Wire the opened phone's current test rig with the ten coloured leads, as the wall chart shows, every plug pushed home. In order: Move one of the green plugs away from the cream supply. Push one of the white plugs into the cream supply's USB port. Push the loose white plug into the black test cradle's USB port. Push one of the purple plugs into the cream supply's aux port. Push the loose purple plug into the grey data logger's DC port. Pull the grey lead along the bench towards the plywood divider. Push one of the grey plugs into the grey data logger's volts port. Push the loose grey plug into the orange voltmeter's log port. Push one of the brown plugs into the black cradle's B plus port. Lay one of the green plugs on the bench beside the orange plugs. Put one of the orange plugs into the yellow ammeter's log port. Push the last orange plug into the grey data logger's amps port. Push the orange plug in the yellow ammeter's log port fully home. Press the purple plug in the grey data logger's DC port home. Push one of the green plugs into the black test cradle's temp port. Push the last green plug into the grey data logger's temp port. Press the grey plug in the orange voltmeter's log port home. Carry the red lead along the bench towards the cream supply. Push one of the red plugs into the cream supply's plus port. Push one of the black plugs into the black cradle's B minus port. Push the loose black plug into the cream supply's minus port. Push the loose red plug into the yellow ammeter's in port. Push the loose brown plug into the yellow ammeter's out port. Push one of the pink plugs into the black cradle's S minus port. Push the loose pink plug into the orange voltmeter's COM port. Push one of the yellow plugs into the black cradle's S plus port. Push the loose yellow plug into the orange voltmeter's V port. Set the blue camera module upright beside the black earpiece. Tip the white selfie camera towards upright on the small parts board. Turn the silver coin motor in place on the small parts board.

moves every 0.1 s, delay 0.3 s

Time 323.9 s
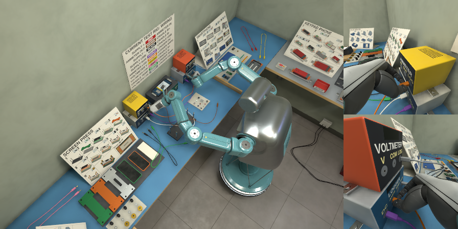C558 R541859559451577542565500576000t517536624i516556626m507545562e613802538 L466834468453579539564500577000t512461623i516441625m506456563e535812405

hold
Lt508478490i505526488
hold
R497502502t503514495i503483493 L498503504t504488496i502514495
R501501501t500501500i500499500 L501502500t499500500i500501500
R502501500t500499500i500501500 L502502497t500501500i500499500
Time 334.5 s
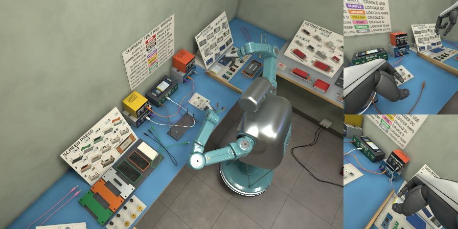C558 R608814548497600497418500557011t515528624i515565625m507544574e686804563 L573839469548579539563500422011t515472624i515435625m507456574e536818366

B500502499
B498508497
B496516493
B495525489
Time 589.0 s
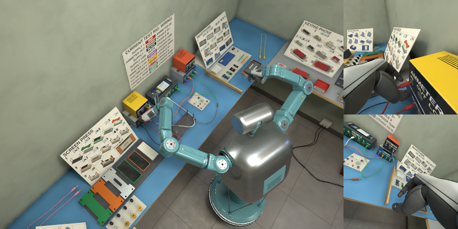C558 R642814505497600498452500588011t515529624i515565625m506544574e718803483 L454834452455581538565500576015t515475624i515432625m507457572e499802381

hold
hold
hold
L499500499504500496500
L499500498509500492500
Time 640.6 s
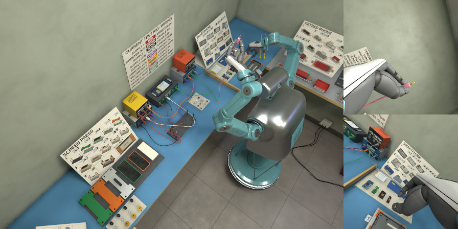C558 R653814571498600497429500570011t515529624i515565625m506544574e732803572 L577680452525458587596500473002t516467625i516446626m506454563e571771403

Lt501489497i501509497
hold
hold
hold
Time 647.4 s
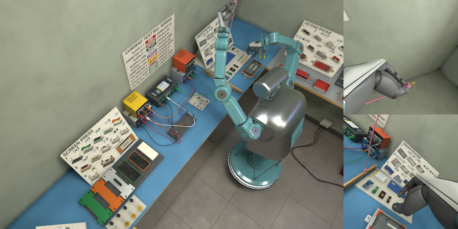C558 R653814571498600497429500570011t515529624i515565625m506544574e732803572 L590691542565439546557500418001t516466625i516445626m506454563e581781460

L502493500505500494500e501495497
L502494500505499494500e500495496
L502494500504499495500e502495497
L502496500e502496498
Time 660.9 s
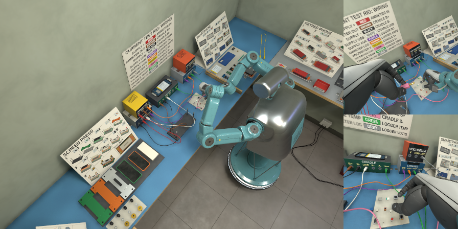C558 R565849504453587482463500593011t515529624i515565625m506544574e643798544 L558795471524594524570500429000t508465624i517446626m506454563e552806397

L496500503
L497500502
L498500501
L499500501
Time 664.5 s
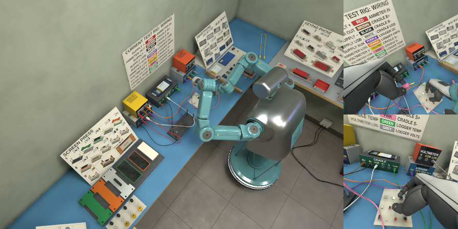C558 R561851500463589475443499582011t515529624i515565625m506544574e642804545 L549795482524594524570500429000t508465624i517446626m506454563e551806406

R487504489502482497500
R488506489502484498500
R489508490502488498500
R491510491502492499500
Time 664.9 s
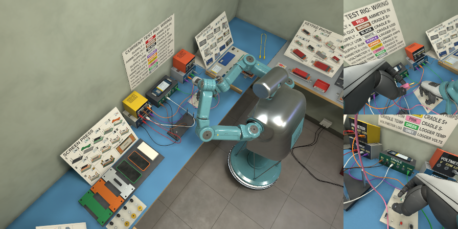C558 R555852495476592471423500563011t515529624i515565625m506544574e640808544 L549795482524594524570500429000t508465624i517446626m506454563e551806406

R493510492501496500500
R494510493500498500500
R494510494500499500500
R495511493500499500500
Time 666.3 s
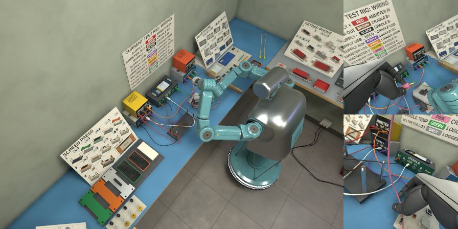C558 R548862488482594471414500551011t515529624i515565625m506544574e634815537 L549795482524594524570500429000t508465624i517446626m506454563e551806406

R496500504
R496500504
R496500504
R496500505
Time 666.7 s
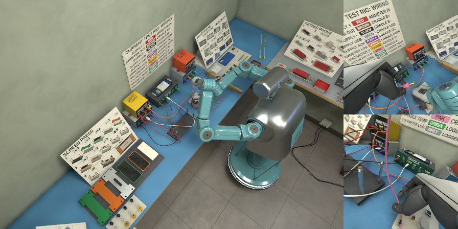C558 R547862489482594471414500551011t515529624i515565625m506544574e634815537 L549795482524594524570500429000t508465624i517446626m506454563e551806406

R496500504
R496500504
hold
R499500502
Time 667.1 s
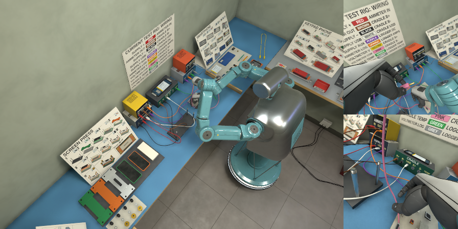C558 R545862491482594471414500551011t515529624i515565625m506544574e634816537 L549795482524594524570500429000t508465624i517446626m506454563e551806406

hold
hold
hold
hold
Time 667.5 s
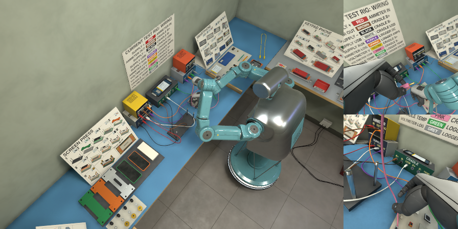C558 R545862492482594471414500551011t515529624i515565625m506544574e634816537 L549795482524594524570500429000t508465624i517446626m506454563e551806406

hold
hold
hold
hold
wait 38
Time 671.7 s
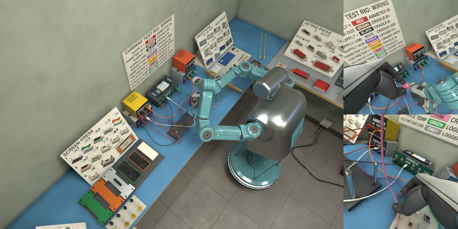C558 R545862492482594471414500551011t515529624i515565625m506544574e634816537 L549795482524594524570500429000t508465624i517446626m506454563e551806406

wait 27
Rt500504500i500496500
R500500499t500505500
Ri501495500
Rt500504500i501495500
Rt500504500i501495500
Rt500504500i500495500
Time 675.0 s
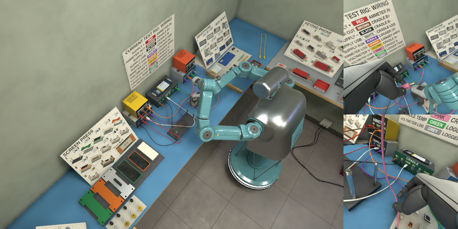C558 R545862492482594471414500551005t515533624i515562625m506544574e634816537 L549795482524594524570500429000t508465624i517446626m506454563e551806406

Rt500504500i500495500
Rt500505500i500495500
Ri501495500
Rt500505500i501494499
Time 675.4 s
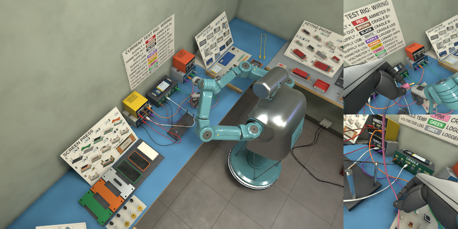C558 R545862492482594471414500551000t515537624i516556626m506544574e634816537 L549795482524594524570500429000t508465624i517446626m506454563e551806406

Rt500507499i501494498
Rt500508499i501494498
Rt500505499i500496499
Rt500507497i501491497m500500499
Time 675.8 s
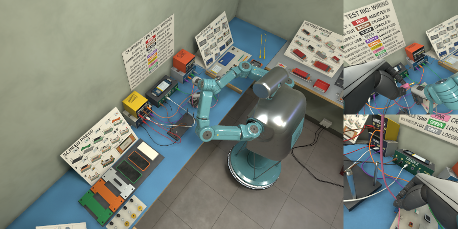C558 R545862492482594471414500551000t515539625i516554626m506544574e634816537 L549795482524594524570500429000t508465624i517446626m506454563e551806406

Rt501511496i502487496m500500497
Rt501513495i502486495
R501500500m500500497
R501500499m500500497
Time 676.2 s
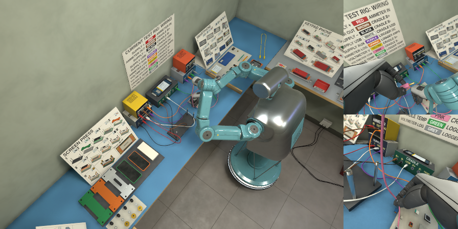C558 R545862492482594471414500551000t515540625i516553626m506544573e634816537 L549795482524594524570500429000t508465624i517446626m506454563e551806406

R502500499m500500497
R502500498m500500497
R502499499m500500497
Rm500500497
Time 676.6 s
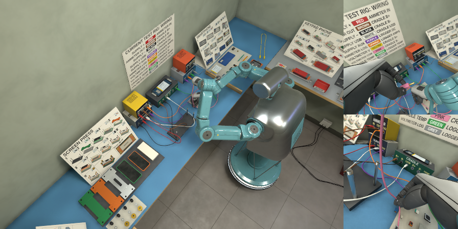C558 R545862491482594471414500551000t515541625i517551626m506544569e634816537 L549795482524594524570500429000t508465624i517446626m506454563e551806406

R501500500m500500497
Rm500500497
hold
Rm500501498
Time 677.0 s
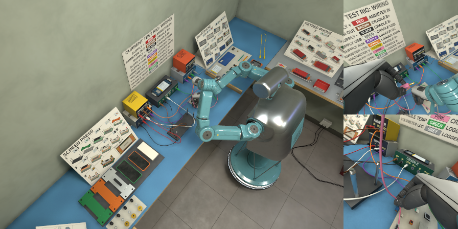C558 R546862491482594471414500551000t515541625i517551626m506544566e634815537 L549795482524594524570500429000t508465624i517446626m506454563e551806406

hold
hold
hold
hold
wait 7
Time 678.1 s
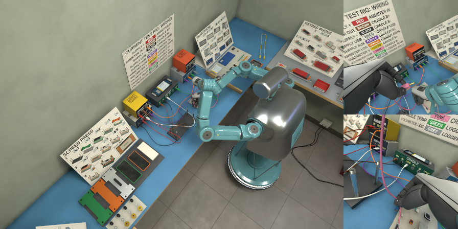C558 R546862491482594471414500551000t516541625i517551626m506545563e635816537 L549795482524594524570500429000t508465624i517446626m506454563e551806406

R500500501
R500500503
R500500504
R500499504
R500499505
R500499505
R500500504
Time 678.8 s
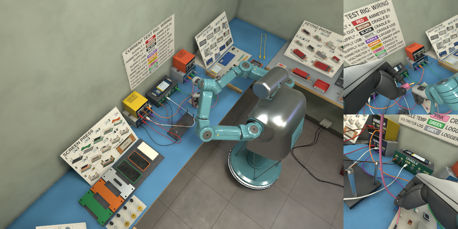C558 R546862492482594471414500551000t516541625i517551626m506545563e635816538 L549795482524594524570500429000t508465624i517446626m506454563e551806406

R500500503
hold
R500500501
hold
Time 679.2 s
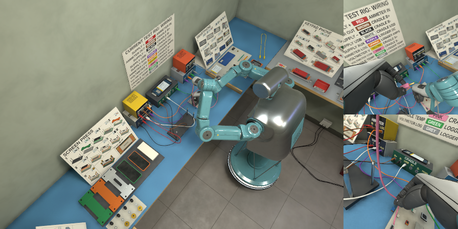C558 R546861494482594471414500551000t516541625i517551626m506545563e635815539 L549795482524594524570500429000t508465624i517446626m506454563e551806406

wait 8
R499501500
R497502501
R495502501
R494502501
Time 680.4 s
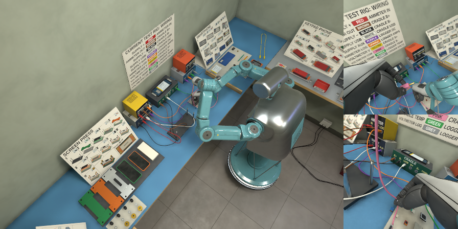C558 R546861494482594471414500551000t516541625i517551626m506545563e635816539 L549795482524594524570500429000t508465624i517446626m506454563e551806406

R494503501
R494503502
R494503502
R494503502
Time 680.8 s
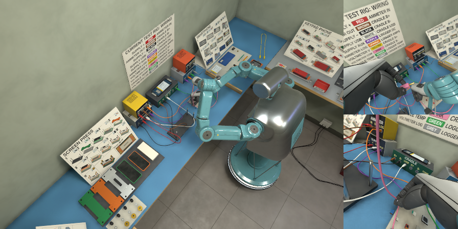C558 R543863495483594471414500551000t516541625i517551626m506545563e635817537 L549795482524594524570500429000t508465624i517446626m506454563e551806406

R495502501
R496501501
R498501500
hold
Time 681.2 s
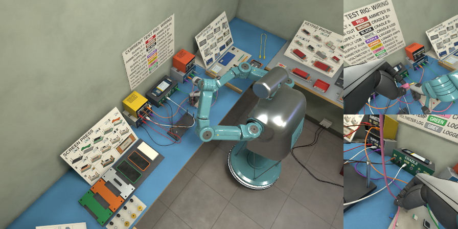C558 R541864495483594471414500551000t516541625i517551626m506545563e634818536 L549795482524594524570500429000t508465624i517446626m506454563e551806406

hold
hold
hold
R500500501
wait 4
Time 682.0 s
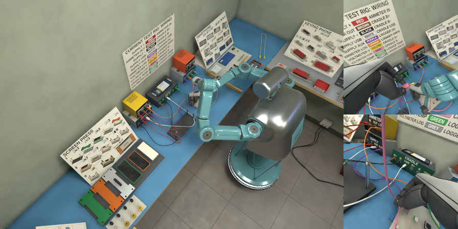C558 R541864496482594471414500551000t516541625i517551626m506545563e634818535 L549795482524594524570500429000t508465624i517446626m506454563e551806406

R499500500500501501500
R498500500499503503500
R498500499499504504500
R498500499500506505500e500506501
R497500499500507506500e499511500
R497500499499508507500
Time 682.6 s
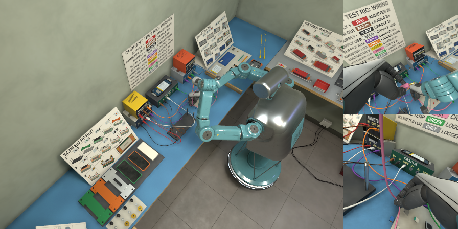C558 R540864496478593471416497554000t516541625i517551626m506545563e634818536 L549795482524594524570500429000t508465624i517446626m506454563e551806406

R497500499499509508500
R496500499500510508500
R496500498500510508500
R496500498500510508500
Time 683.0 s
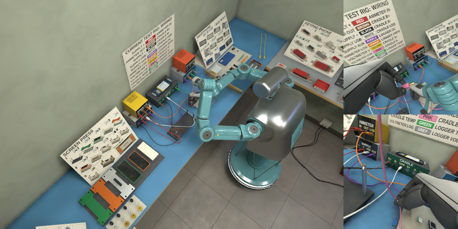C558 R538863495464590474425488565000t516541625i517551626m506545563e633821536 L549795482524594524570500429000t508465624i517446626m506454563e551806406

R496500498500509508500
R496500499499508507500
R497500499499508507500
R497500499500507506500
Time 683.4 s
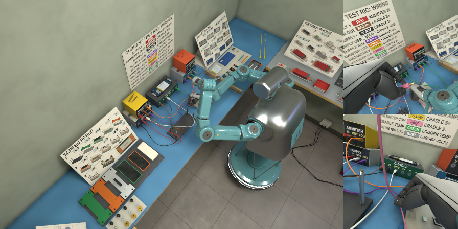C558 R536863495452585479435481574000t516541625i517551626m506545563e632823533 L549795482524594524570500429000t508465624i517446626m506454563e551806406

R498500499500505504500
R498500500500504503500
hold
R499500499500501501500
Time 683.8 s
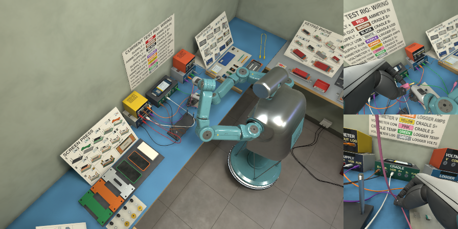C558 R534863495443581483444477580000t516541625i517551625m506545563e631824530 L549795482524594524570500429000t508465624i517446626m506454563e551806406

R500500500
hold
hold
hold
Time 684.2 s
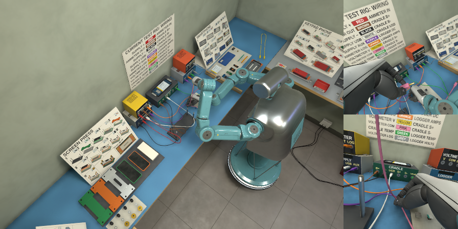C558 R534863495441579485446476581000t516541625i517551626m506545563e631825529 L549795482524594524570500429000t508465624i517446626m506454563e551806406

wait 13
R500499500
R500498501
R500497502
R500496503
R500495503
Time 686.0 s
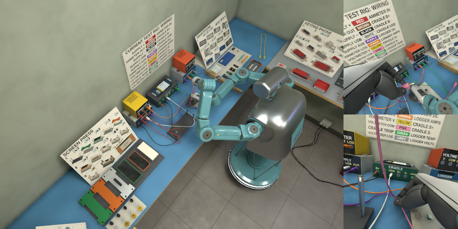C558 R534862495441580485446476581000t516541625i517551625m506545563e631825529 L549795482524594524570500429000t508465624i517446626m506454563e551806406

R499494503
R499494503
R500494503
R500495503
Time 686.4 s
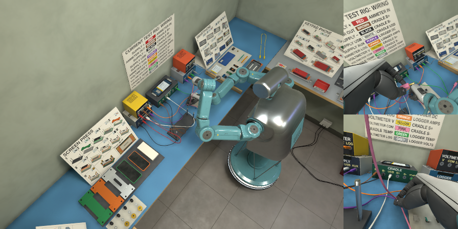C558 R534860496441580485446476581000t516541625i517551625m506545563e631823530 L549795482524594524570500429000t508465624i517446626m506454563e551806406

R500495503
R500495503
R500495503
R500496502
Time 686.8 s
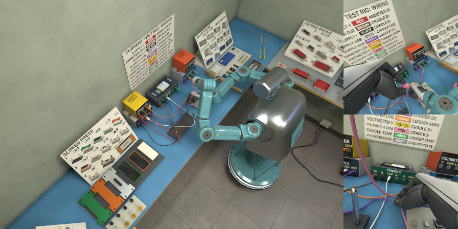C558 R534858497441580485446476581000t516541625i517551625m506545563e632822531 L549795482524594524570500429000t508465624i517446626m506454563e551806406

R500498501
R500499501
hold
hold
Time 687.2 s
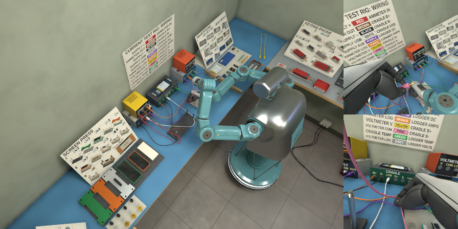C558 R534857498441580485446476581000t516541625i517551625m506545563e632821532 L549795482524594524570500429000t508465624i517446626m506454563e551806406

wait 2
R500499500 L500499500
R501497499 L500497500501500499500
R502495499 L500494500
R503494500 L500491499502500499500
R505493500500501500500 L500488499502500498500
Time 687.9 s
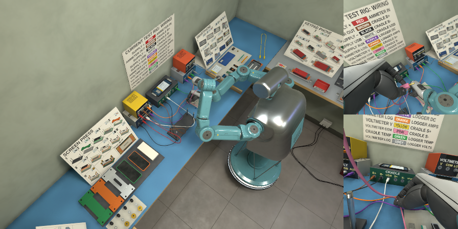C558 R534856498441580485446476581000t516541625i517551625m506545563e632821532 L549795482524594524570500429000t508465624i517446626m506454563e551805406

R506491500 L499487499503500497500
R506490500500501500500 L499486500503500497500
R506489500 L499484500503500497500
R506489499500501500500 L500483500503500497500
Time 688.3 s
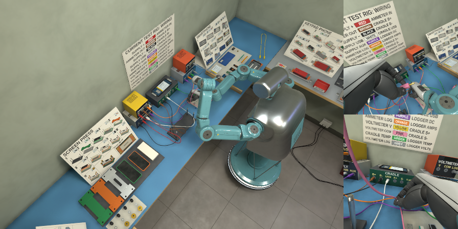C558 R536853498441579485447476581000t516541625i517551625m506545563e632819533 L549791482527593527570500429000t508465624i517446626m506454563e551804407

R506488500 L500484499503500497500
R506489499 L500485500503500497500
R506490499500501500500 L500485500503500497500
R505492500 L500488499503500498500
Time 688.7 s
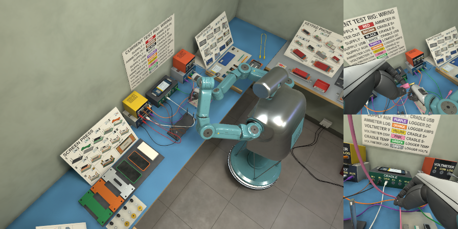C558 R538849498441579486448476582000t516541625i517551625m506545563e633816534 L549784482531590531570500429000t508465624i517446626m506454563e552801409

R503493500 L500490499502500499500
R502495500 L499493500501500499500
R502497500 L500496501
L500499500
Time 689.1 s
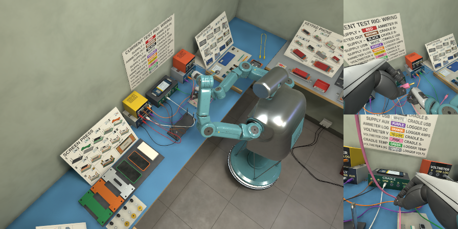C558 R540845498441579486449476582000t516541625i517551625m506545563e634814535 L549778482534587535570500429000t508465624i517446626m506454563e553798410

hold
hold
hold
hold
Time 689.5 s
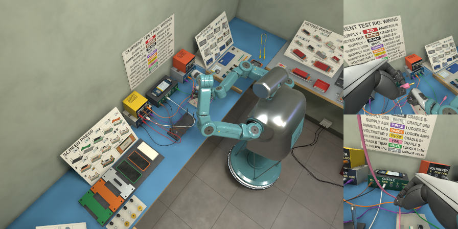C558 R541844498441579486449476582000t516541625i517551625m506545563e634814536 L549777482535587535570500429000t508465624i517446626m506454563e553798411

hold
R502497500500500499500 L500498500501500499500
R505493499499500499500 L500495499
R507489499499499499500 L501490498502500498500e503492497
R507487499499499499500 L502487498502499498500e504490497
R508487499498499499500e505485505 L503484497503499497500e504489496
R508487499498499499500e506484505 L503481497504499497500e505488498
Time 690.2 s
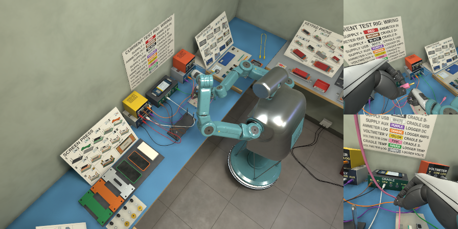C558 R543841498442580485448477582000t516541625i517551625m506545563e635812536 L549775482537586536570500429000t508465624i517446626m506454563e554796410

R508487500498498499500 L504479496504499496500
R508487499498498498500 L504479496504499496500
R508487500e506486504 L504479496504499496500
R508487499499499499500e508480503 L505479495504499496500
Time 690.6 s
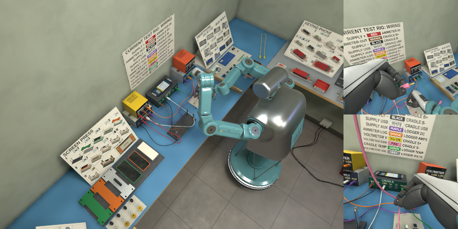C558 R547835497443580482446480582000t516541625i517551625m506545563e637807539 L551766480541581542572500430000t508465624i517446626m506454563e556792410

R509487498498498499500 L505481495504499497500
R509487498498498499500 L505483495503499497500
R509489498498499498500 L505486495503500497500
R510489497498499498500e506486501 L506488495502500498500
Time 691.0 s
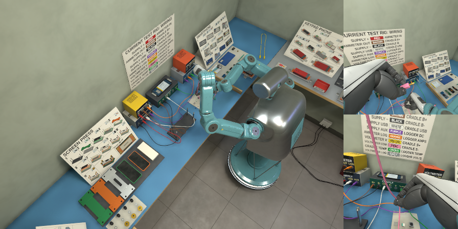C558 R550830496445581479444483581000t516541625i517551625m506545563e639801540 L553758479544577546572500431000t508465624i517446626m506454563e558787411

R511490495498498498500e508482501 L506492494502499499500
R512491495498498498500e507487502 L507494493
R511494495498499498500e506491503 L507495491501500499500
R512495493498499498500e506490501 L509495490501500498500
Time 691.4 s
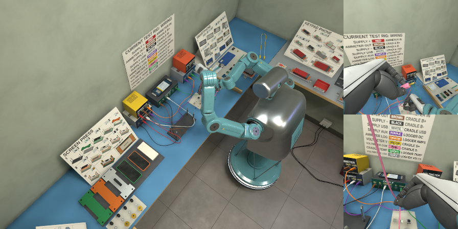C558 R554825495447581476442486580000t516541625i517551625m506545563e642795541 L555753477546574549573500432000t508465624i517446626m506454563e559785410

R512496492497498498500e507487500 L510496489
R512496492497498498500e506489500 L510496488501499499500
R513497493498499498500 L511495488
R513498492498499498500 L510496488501500499500
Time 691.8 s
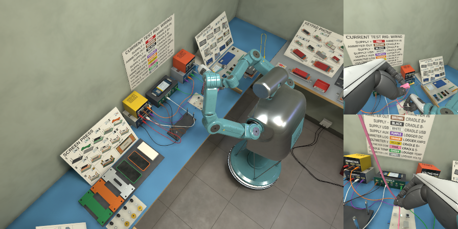C558 R559823492450582472440491580000t516541625i517551625m506545563e645791542 L559751473547573550573500432000t508465624i517446626m506454563e559785408

R512497492498498498500i502489496 L510497489
R512497492498498498500 L509498489
R512497492498499498500 L508497490
R512498492498499498500 L507497492501500499500
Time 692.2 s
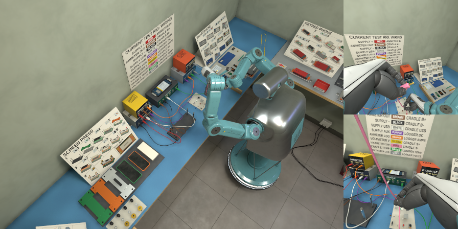C558 R565822488452582468438495578000t516541625i517551625m506545563e647789543 L563749468547571552574500432000t508465624i517446626m506454563e560785405

R510498493498499498500 L505498494
R508498495498499499500 L502500496
R505499497 L501500498
hold
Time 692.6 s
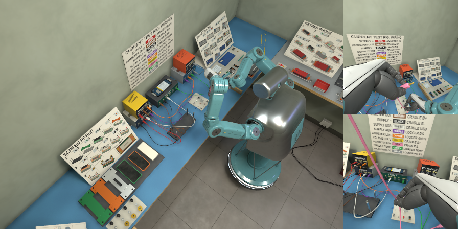C558 R570821485455582465437499578000t516540625i517551625m506545563e647788543 L566748464548570552574500432000t508465624i517446626m506454563e560785403

hold
hold
hold
hold
